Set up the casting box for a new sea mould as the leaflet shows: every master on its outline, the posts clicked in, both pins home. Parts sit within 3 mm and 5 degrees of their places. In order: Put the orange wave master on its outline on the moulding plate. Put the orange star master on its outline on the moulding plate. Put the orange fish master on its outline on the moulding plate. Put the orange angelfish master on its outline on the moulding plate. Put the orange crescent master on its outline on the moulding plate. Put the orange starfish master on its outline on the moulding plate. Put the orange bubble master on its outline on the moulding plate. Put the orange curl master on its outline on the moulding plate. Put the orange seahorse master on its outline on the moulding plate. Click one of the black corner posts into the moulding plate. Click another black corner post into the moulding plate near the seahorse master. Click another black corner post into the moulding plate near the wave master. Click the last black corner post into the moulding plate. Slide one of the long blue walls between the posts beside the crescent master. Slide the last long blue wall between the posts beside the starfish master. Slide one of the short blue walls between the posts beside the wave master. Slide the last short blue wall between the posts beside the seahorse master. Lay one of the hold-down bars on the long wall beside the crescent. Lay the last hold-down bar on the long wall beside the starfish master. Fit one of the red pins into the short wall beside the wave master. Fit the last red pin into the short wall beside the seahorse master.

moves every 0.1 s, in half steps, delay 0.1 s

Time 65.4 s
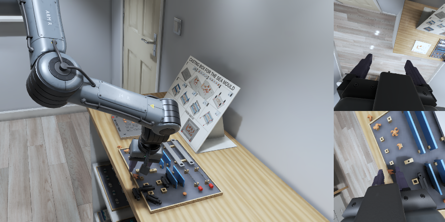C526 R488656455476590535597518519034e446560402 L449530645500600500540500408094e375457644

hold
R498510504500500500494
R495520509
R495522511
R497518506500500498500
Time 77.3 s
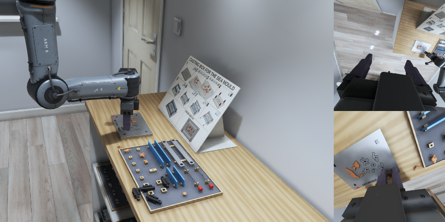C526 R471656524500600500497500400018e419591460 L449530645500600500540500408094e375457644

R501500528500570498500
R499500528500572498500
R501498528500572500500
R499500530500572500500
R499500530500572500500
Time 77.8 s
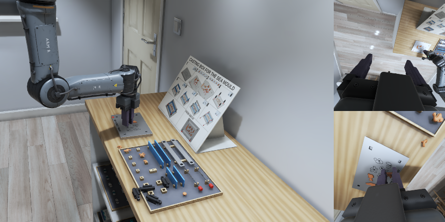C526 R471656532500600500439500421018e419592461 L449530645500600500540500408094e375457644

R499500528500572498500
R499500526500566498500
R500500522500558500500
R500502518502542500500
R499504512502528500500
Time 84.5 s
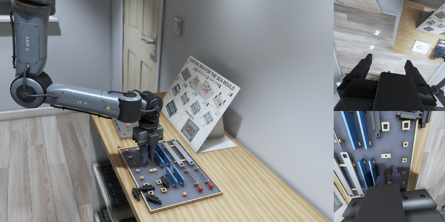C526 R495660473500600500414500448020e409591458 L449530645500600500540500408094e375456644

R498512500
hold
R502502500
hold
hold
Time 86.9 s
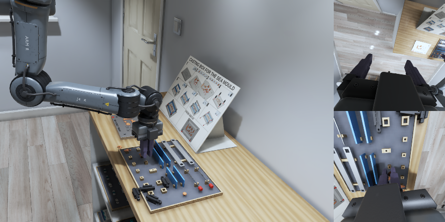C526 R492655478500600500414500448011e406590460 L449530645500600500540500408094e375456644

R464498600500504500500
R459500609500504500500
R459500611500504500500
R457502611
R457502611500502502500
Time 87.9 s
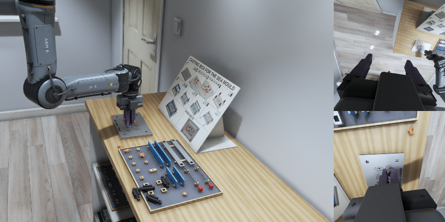C526 R472656532501600499412500453011e419591460 L449530645500600500540500408094e375456644

R495508511
R500508502
R500506502
R500504502
R500504500
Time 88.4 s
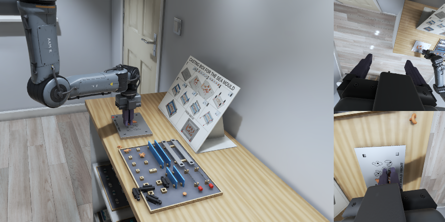C526 R471658534500600499412500453011e420591461 L449530645500600500540500408094e375456644

R500504498
hold
R500502500
hold
hold
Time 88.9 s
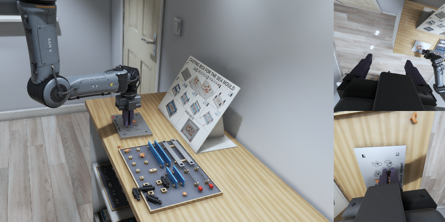C526 R471659534500600499412500453011e420591461 L449530645500600500540500408094e375456644

hold
R500504500
R500508500
R500508500
R500508500
R500508500
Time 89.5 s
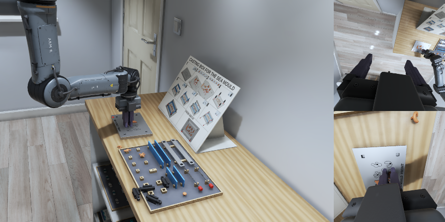C526 R471660534500600499412500453011e420591461 L449530645500600500540500408094e375456644

R500508500
R500508500
R500508500
hold
R502502500
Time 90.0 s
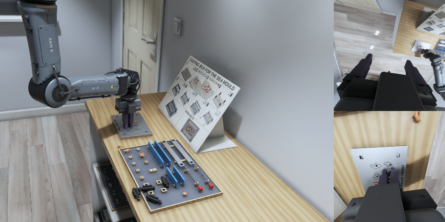C526 R471662534500600499412500453011e421591461 L449530645500600500540500408094e375456644

hold
R500502500
R500502500500500500513
hold
hold
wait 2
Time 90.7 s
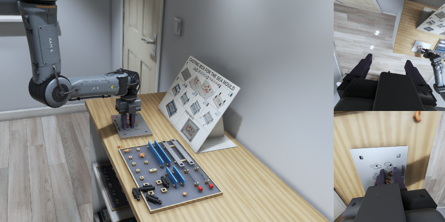C526 R471662534500600500412500453024e421591461 L449530645500600500540500408094e375457644

hold
R500490500
R500480498
R503468490
R508460477
R517464452
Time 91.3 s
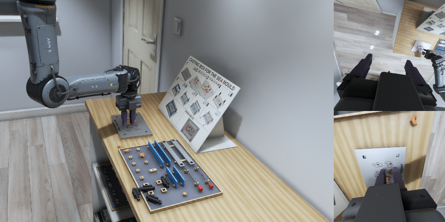C526 R472656532500600500412500453024e418591460 L449530645500600500540500408094e375456644

R529474429500498502500
R537488406
R542498393
R543502385e468496499
R543500389500498498500e475498511
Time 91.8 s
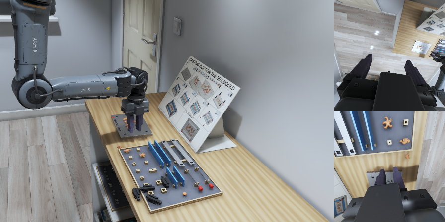C526 R482652506499600500412500452024e408590457 L449530645500600500540500408094e375457644

R540500396e483498514
R535502406e493500515
R527504433e501500510
R518506458
R508510479
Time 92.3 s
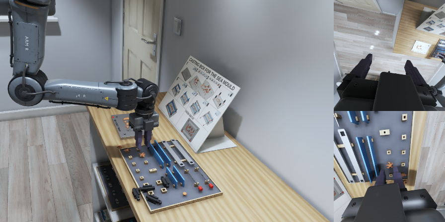C526 R491653484500600500413500452024e406590461 L449530645500600500540500408094e375457644

R503510494
R502508500
R500506500
R500504500
hold
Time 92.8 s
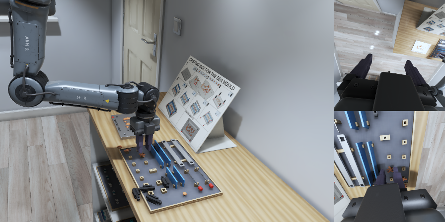C526 R491655483500600500412500452024e406590459 L449530645500600500540500408094e375457644

R500500500500498500500
hold
hold
R500510500500500500508
R500520500
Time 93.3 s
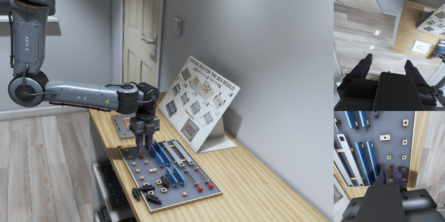C526 R491656483500600500413500451024e407590459 L449530645500600500540500408094e375457644

R500522500
R500520502
R500516500
R500512500
hold
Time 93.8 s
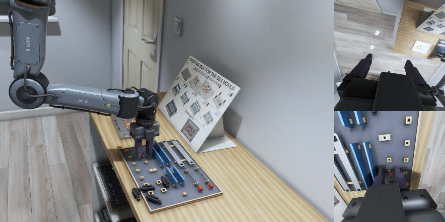C526 R491661483500600500413500451032e408591456 L449530645500600500540500408094e375457644

hold
hold
R500500498500498500497
R500500500500498500497
hold
hold
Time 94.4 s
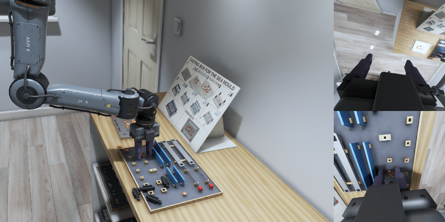C526 R491661483500600500413500450029e408591456 L449530645500600500540500408094e375457644

R500500498500500500497
hold
R498500500500500502497
hold
R500500502500502500497
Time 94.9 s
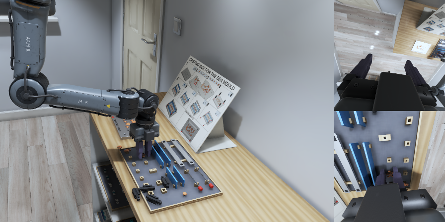C526 R491661483500600500413500450023e408591457 L449530645500600500540500408094e375457644

hold
R500500500500500500497
R500500500500498500497
R500500500500500500497
R500500500500500500497
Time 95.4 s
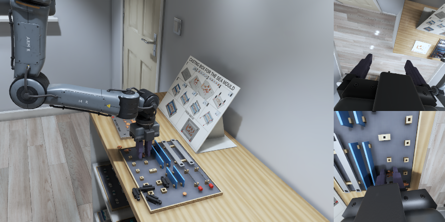C526 R491661483500600500413500450022e408591456 L449530645500600500540500408094e375457644

R500500500500500500497
R500500500500500500497
R500492500500500500497
R500482500500500500497
R500474504500500500497
R499470510
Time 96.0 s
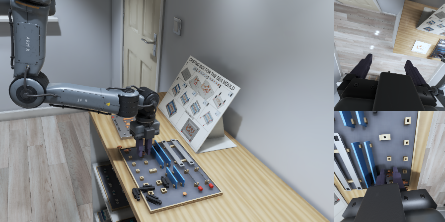C526 R491658483500600500413500450022e407591458 L449530645500600500540500408094e375457644

R495472531
R489482551500502500500
R485492576
R481498594500502500500
R478500607500504500500
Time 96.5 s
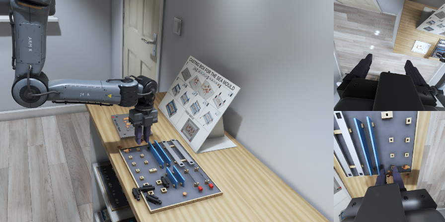C526 R488653500500600500412500452022e409591459 L449530645500600500540500408094e375457644

R477500609
R477504611502504500500
R479506609
R480506599502502500500
R482506586500502500500
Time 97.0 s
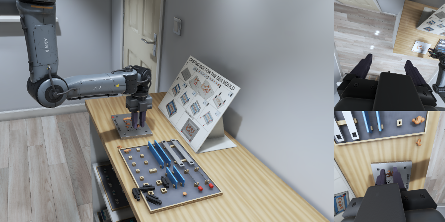C526 R482655530500600500411500455022e421592464 L449530645500600500540500408094e375456644

R488506561500502500500
R494506539
R496510517
R497510506
R500508500
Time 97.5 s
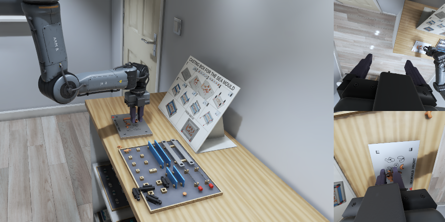C526 R480657539500600500411500455022e425591469 L449530645500600500540500408094e375457644

R500508498
R500506498
R500506500
hold
hold
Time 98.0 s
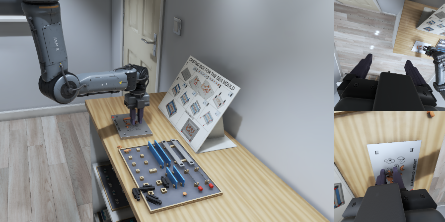C526 R480659539500600500411500455022e425591468 L449530645500600500540500408094e375457644

R500500500
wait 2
R500504500500506500500
R500508500500512500500
R500508502
R500508502
R500508500
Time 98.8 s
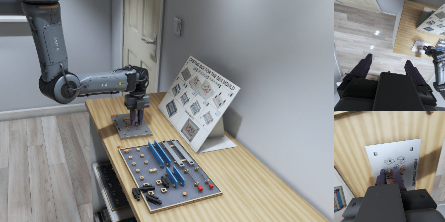C526 R480660540500600500408500460022e426591469 L449530645500600500540500408094e375457644

R500510498
R500510500
R500508500
hold
hold
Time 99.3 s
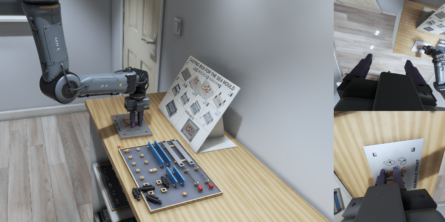C526 R480662539500600500408500460022e426591469 L449530645500600500540500408094e375457644

R500502500500502500510
R500502500500502500504
hold
hold
hold
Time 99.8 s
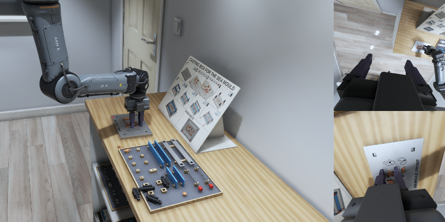C526 R480662539500600500408500461032e426591469 L449530645500600500540500408094e375457644

hold
hold
hold
hold
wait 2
R500492500
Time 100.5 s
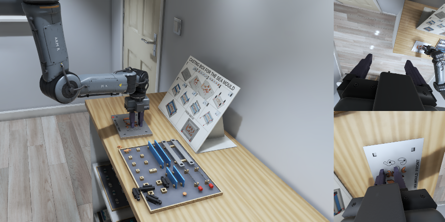C526 R480662539500600500408500461026e426591469 L449530645500600500540500408094e375457644

R502482498500498500500
R503470492500496500500
R508462481500492500500
R518464460500482500500
R530472439500472500500
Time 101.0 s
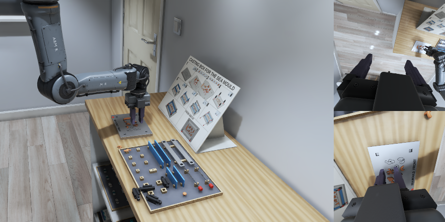C526 R481655536500600500410500456026e423591467 L449530645500600500540500408094e375457644

R540484418500462500500
R547496405500456500500
R548500399498452500500e492500499
R550500397498452500500e500500504
R552500396500452500500
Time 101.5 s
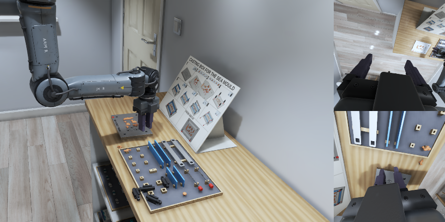C526 R493652512500600500435500424026e419592464 L449530645500600500540500408094e375457644

R550500395500452500500
R550500397498452500500
R552500396498450500500
R552500396500450500500
R550500397500452500500
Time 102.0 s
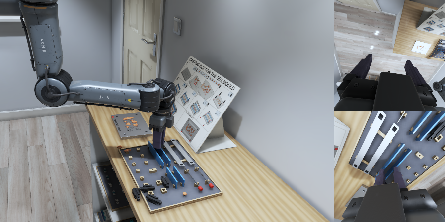C526 R507652482500600500476500403026e426591465 L449530645500600500540500408094e375457644

R550500397498452500500
R552498394498452500500e568488457
R552498394500452500500e567484447
R550498399500454500500e556482440
R541502409500458500500
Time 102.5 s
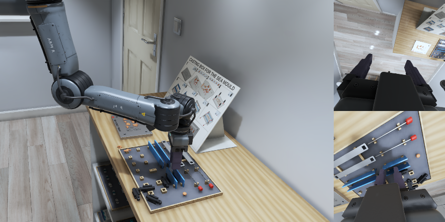C526 R521652453500600500523500403026e443588453 L449530645500600500540500408094e375456644

R537502424500464498500
R527506445498474498500
R515510466498486500500
R505512485500494500500
R502510496
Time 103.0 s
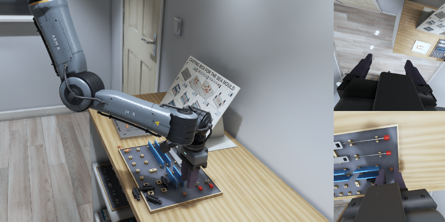C526 R529654437500600500547500411026e450583441 L449530645500600500540500408094e375456644

R500510500
R500506502500500500500
hold
hold
R500512500500506500497
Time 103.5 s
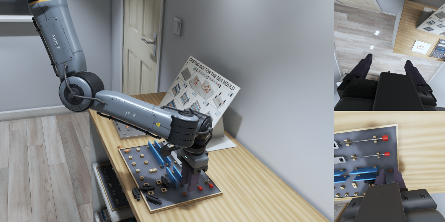C526 R529656437500600500547500412026e450582440 L449530645500600500540500408094e375456644

R500522500500512500500
R498522500
R500520500500504500500
R500516500
R500512500
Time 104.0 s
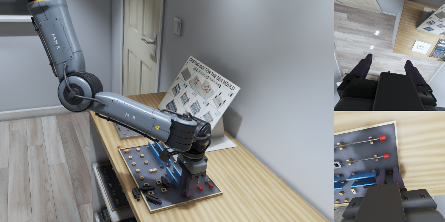C526 R529661437500600500541500409023e450582438 L449530645500600500540500408094e375456644

hold
R500502500
hold
hold
R500500500500500500497
R502500500500500500497
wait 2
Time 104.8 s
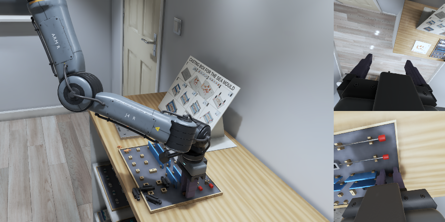C526 R529662437500600500541500409023e450582438 L449530645500600500540500408094e375456644

R500500500500500500497
R500500500500500500497
hold
R500500500500500500497
hold
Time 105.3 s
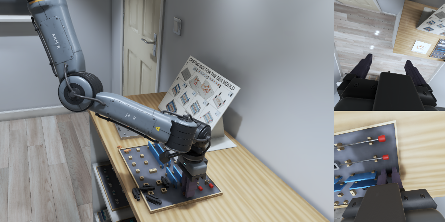C526 R529662437500600500541500409014e450582438 L449530645500600500540500408094e375456644

R500500500500500500497
hold
R500500500500500500497
hold
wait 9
R500490500
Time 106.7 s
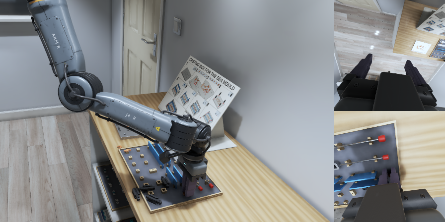C526 R529662437500600500541500409011e450582438 L449530645500600500540500408094e375456644

R500480500
R498470504
R493462513
R485462530
R475468551e477524567
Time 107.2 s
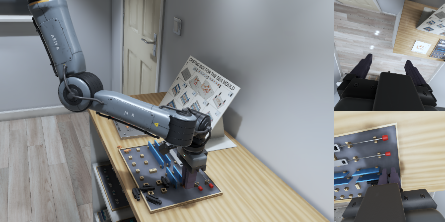C526 R528655439500600500541500409011e449583441 L449530645500600500540500408094e375456644

R463482574e462528580
R451494591500502500500e451524573
R447500598e446518562
R448502602e445514552
R446502604e448508541
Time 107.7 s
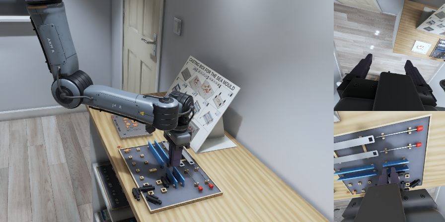C526 R515651465501600500540499409011e435590463 L449530645500600500540500408094e375457644

R446500604e451504531
R448500602500502502500
R448502602
R448502602
R448502602502500500500
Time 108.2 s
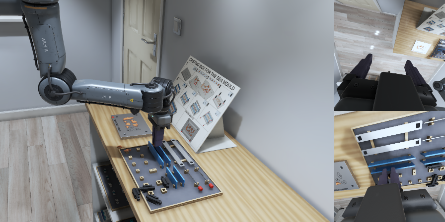C526 R500651493500600499540499408011e423591468 L449530645500600500540500408094e375457644

R448500604
R448502602500502500500
R448504602
R447508598
R453510591
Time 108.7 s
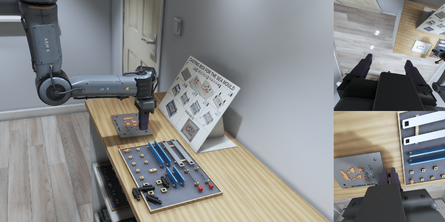C526 R485652522500600499539499408011e422591467 L449530645500600500540500408094e375457644

R460510580
R470512559
R480512538502502500500
R492512519
R499514506
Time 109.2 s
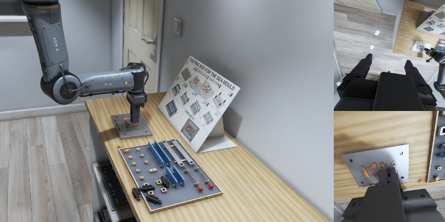C526 R478655536500600500537499407011e427591468 L449530645500600500540500408094e375457644

R500512500
R500512500
R500510500
R500508500
hold
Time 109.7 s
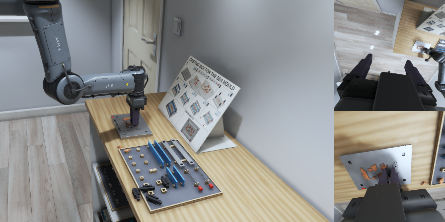C526 R478658537500600500538500407011e429591467 L449530645500600500540500408094e375457644

R500502500
hold
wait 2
R500506500500498502500
R500510500e512498503
R500508500
